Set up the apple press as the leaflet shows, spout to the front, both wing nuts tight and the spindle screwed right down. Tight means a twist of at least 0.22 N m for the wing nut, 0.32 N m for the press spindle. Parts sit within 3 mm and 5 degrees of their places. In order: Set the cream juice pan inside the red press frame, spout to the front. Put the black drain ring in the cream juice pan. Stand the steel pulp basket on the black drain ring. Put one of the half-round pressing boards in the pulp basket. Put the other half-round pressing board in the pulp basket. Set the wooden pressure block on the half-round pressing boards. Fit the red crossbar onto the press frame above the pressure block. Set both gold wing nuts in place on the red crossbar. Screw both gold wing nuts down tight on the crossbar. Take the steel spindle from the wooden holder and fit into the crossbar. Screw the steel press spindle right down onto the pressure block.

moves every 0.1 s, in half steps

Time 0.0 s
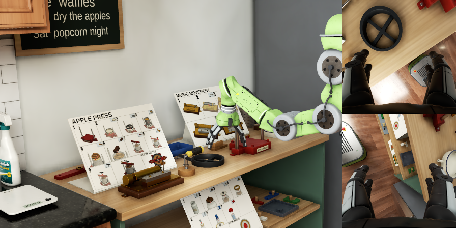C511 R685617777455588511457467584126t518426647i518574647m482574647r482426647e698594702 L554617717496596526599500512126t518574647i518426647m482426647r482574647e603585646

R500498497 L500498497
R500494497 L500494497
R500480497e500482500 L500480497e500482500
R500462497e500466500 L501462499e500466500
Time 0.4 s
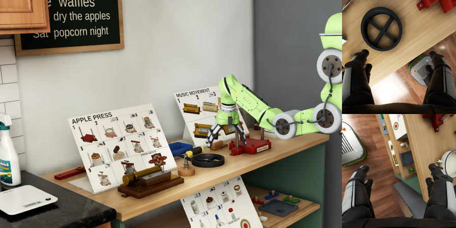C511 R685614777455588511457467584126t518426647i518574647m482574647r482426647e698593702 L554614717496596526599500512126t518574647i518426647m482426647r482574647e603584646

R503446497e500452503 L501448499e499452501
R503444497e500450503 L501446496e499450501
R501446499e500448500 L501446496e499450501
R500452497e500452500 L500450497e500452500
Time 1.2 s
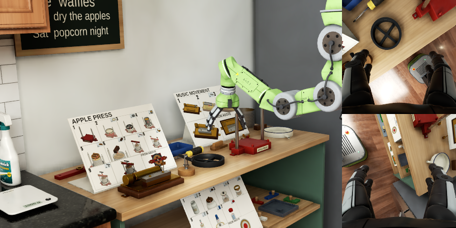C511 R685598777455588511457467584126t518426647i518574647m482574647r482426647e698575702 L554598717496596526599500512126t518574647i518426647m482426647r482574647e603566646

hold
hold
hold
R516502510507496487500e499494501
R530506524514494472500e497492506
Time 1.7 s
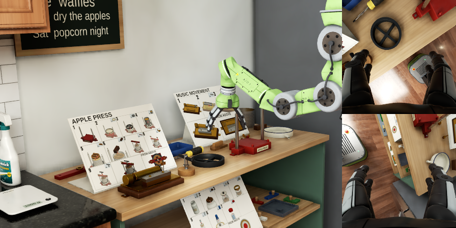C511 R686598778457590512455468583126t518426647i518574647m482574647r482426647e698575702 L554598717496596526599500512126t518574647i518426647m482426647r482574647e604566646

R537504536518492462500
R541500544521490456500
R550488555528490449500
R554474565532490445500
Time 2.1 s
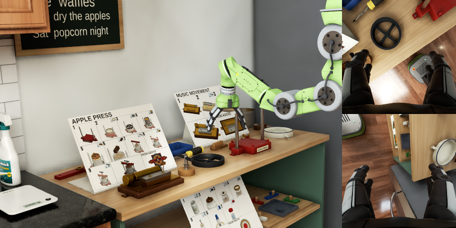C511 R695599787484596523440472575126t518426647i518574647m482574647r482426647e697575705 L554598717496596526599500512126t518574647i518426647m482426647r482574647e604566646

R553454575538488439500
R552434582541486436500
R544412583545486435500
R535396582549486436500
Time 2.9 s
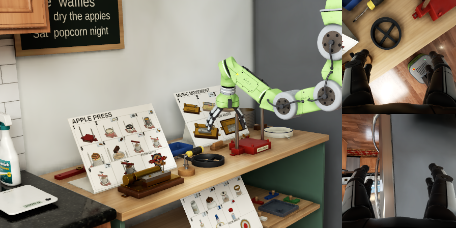C511 R709560821543550575414498550126t518426647i518574647m482574647r482426647e691577714 L554598717496596526599500512126t518574647i518426647m482426647r482574647e604566646

R464344537552484444500e482500507
R452344526550484446500e483498506
R441344512549482447500e484500507
R429348501549482447500e483504509 Le499498501
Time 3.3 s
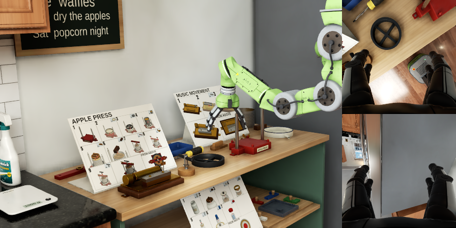C511 R700528828544505590411516543126t518426647i518574647m482574647r482426647e688576716 L554598717496596526599500512126t518574647i518426647m482426647r482574647e604566646

R418356489549482450500
R409362478548482452500
R401372467546480450500
R395380458545480449500
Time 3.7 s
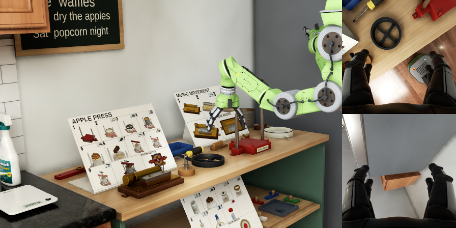C511 R681499825527464589414533540126t518426647i518574647m482574647r482426647e684576718 L554598717496596526599500512126t518574647i518426647m482426647r482574647e604566646

R386390447545480449500
R381400439545480449500
R375416430543480447500
R371430426542480446500
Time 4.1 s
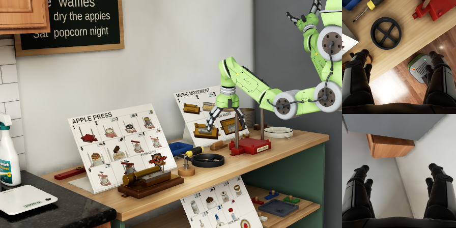C511 R656478814498434575424550542126t518426647i518574647m482574647r482426647e681575719 L554598717496596526599500512126t518574647i518426647m482426647r482574647e604566646

R366448419539480443500
R364462413539480440500
R365482409539480440500
R366500408539480437500e514440460 Le499502501
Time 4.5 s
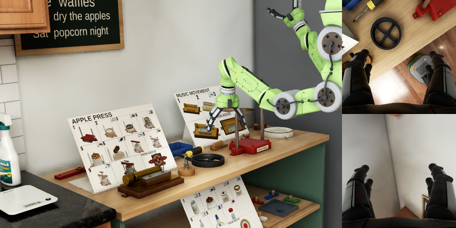C511 R628470797462425554442565549126t518426647i518574647m482574647r482426647e682566711 L554598717496596526599500512126t518574647i518426647m482426647r482574647e604566646

R366526411538482433500e506464480
R368548418535482428500e494486497
R378574427532484425500e490500507
R393588437529488425500e486506511 Le499500501
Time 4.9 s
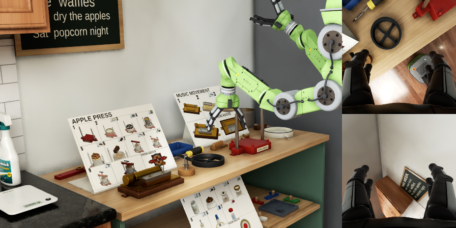C511 R600479779425442530469573561126t518426647i518574647m482574647r482426647e682562709 L554598717496596526599500512126t518574647i518426647m482426647r482574647e604566646

R410604448528492423500e489502509
R429614458525494423500e490498507
R452626469523496422500e492496506
R470632482521500422500e493494504
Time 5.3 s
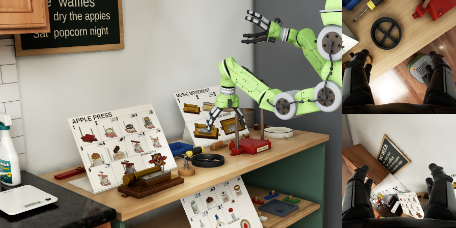C511 R584503770403483520504567574126t518426647i518574647m482574647r482426647e680563709 L554598717496596526599500512126t518574647i518426647m482426647r482574647e604566646

R493636499519504421500e490498507 L501498499e499496501
R513636510518506422500e493492504 Le499500501
R537630520515510422500e494492503
R554622525514512424500e492496506 Le497500503
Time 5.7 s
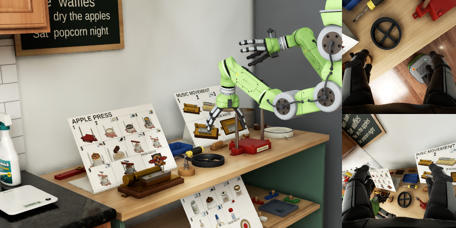C511 R584529771406526524534549580126t518426647i518574647m482574647r482426647e679562709 L554598717496596526599500512126t518574647i518426647m482426647r482574647e604566646

R567602529512514431500e493494504
R571584528509514439500e496492501
R571566525508514446500e496492501
R571554522507512453500e494500506
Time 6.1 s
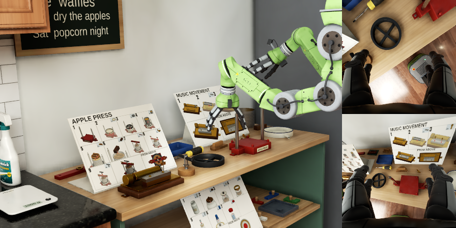C511 R600552779433564537560517578126t518426647i518574647m482574647r482426647e679562709 L554598717496596526599500512126t518574647i518426647m482426647r482574647e604566646

R565540519505512460500e494498506
R557530517504510467500e496496504
R534516508501506479500e496494501
R513506501e496496501
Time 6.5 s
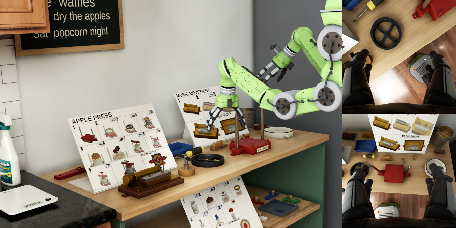C511 R611559782451576543567501575126t518426647i518574647m482574647r482426647e679562710 L554598717496596526599500512126t518574647i518426647m482426647r482574647e604566646

Re496498501
hold
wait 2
R501498496
R501496496
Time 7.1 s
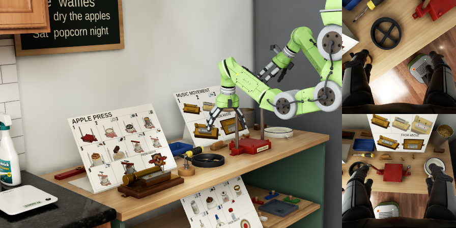C511 R612559782452577543567500574126t518426647i518574647m482574647r482426647e678561710 L554598717496596526599500512126t518574647i518426647m482426647r482574647e604566646

hold
hold
hold
B500497501
B501488503
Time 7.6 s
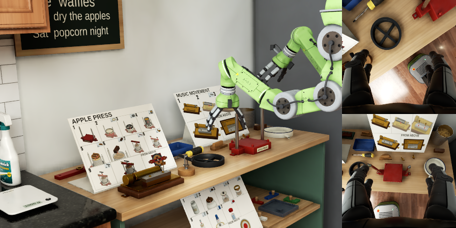C511 R612559782452577543567500574126t518426647i518574647m482574647r482426647e678561710 L554598717496596526599500512126t518574647i518426647m482426647r482574647e604566646

B502474506
B503461508
B504452510
B504447511
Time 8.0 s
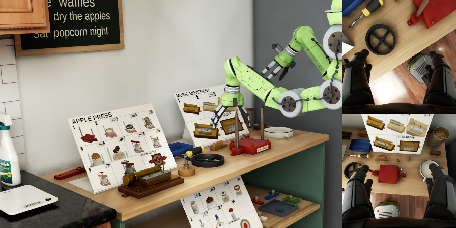C511 R617559794451577542565500576126t518426647i518574647m482574647r482426647e685561722 L561598728496596526599500515126t518574647i518426647m482426647r482574647e611566656

B505446512
B504450511
B504459510
B502470507
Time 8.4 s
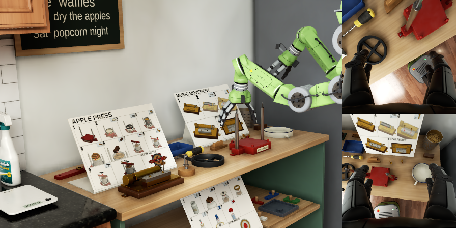C511 R624559810450577540563501578126t518426647i518574647m482574647r482426647e693561739 L570598741495597526598501518126t518574647i518426647m482426647r482574647e622566671

B501484504
B502492501
B508489502
B516477505
